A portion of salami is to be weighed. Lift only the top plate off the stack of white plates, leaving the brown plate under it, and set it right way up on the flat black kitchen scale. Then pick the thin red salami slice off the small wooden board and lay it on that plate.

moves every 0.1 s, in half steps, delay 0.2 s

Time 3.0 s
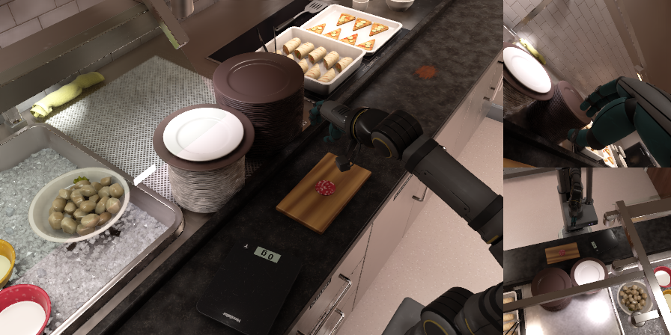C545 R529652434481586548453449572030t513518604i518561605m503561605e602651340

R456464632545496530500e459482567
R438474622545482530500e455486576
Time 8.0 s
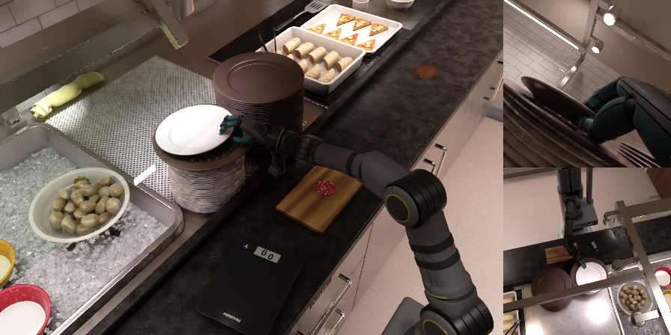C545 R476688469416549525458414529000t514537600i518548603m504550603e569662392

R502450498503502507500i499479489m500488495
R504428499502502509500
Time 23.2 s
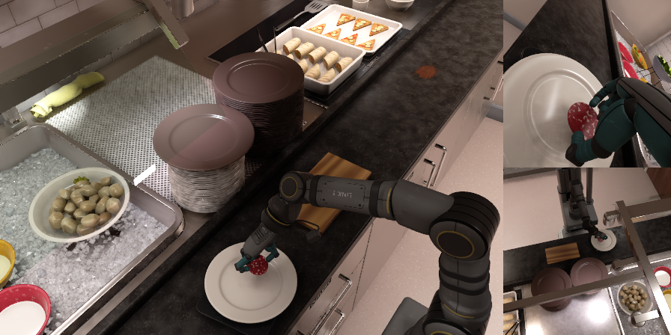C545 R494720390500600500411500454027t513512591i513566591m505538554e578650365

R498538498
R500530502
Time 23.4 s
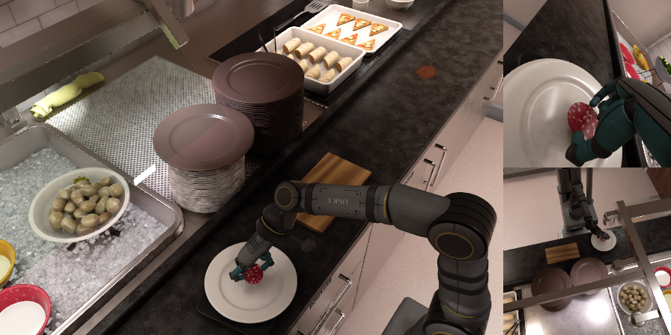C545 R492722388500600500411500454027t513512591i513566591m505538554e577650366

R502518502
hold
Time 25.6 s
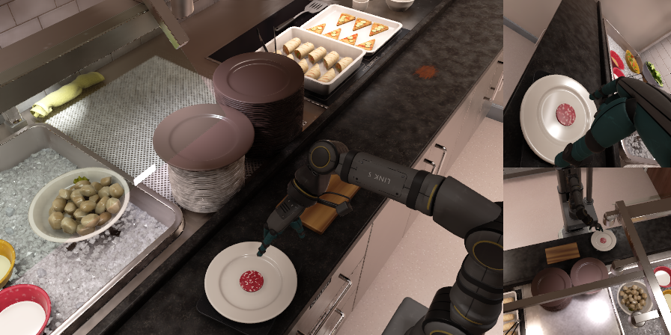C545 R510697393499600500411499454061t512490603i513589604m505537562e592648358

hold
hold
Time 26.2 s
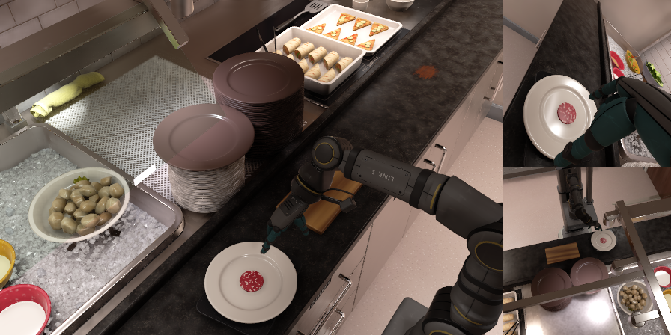C545 R510696393500600500411500454061t513489603i513589604m505537562e592648358

hold
hold
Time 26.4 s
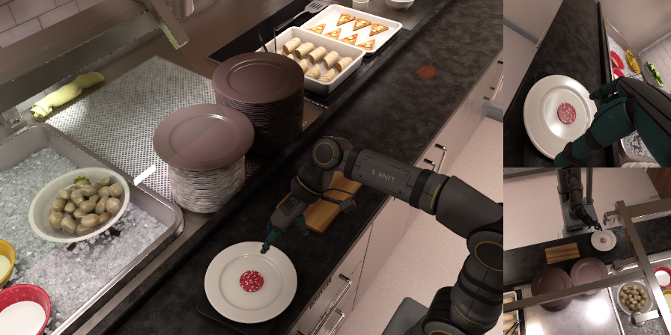C545 R510696393500600500411500454061t513489603i513589604m505537562e592648358

hold
hold
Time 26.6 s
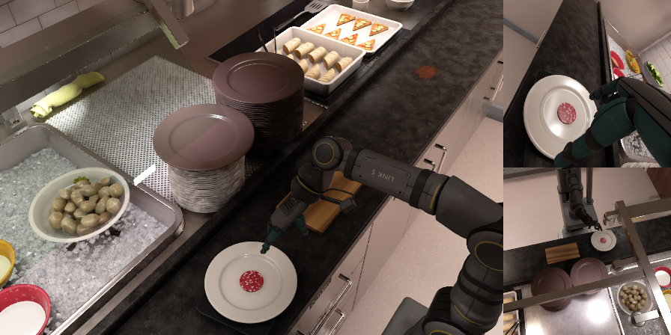C545 R510696393500600500411500454061t513489603i513589604m505537562e592648358

done
